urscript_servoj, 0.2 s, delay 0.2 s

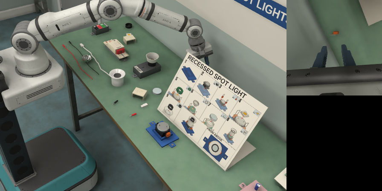R joints 37 62 50 -1 49 80, 701 -483 121, 25 -21 -94, -86 40 -32, 33. Torso joints 506. Camera -342 -1278 1086, 48 56 -67, 78 -62 4
servoj([0.6410, 1.0757, 0.8719, -0.0254, 0.8548, 1.3939])
rq_move(179)
set_torso([0.506])

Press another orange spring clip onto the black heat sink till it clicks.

servoj([0.6544, 1.2547, 0.5919, -0.0254, 0.9408, 1.3806])
